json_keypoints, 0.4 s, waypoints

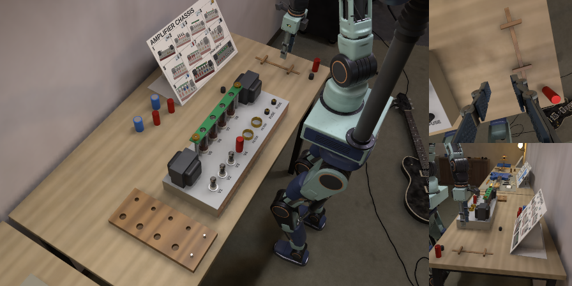R 331 -227 972, 6 1 -100, -2 -100 -1, 42. Base. Camera -101 1049 2040, 32 -52 -79, -85 -52 0
{"arm": {"points": [324.3, -227.8, 1092.2, 331.5, -196.3, 972.6, 330.3, -257.8, 972.2]}, "base": [0.0, 0.0, 0.000]}

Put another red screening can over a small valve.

{"arm": {"points": [225.0, -342.5, 1041.4, 225.7, -311.3, 921.5, 224.6, -372.8, 921.3]}}
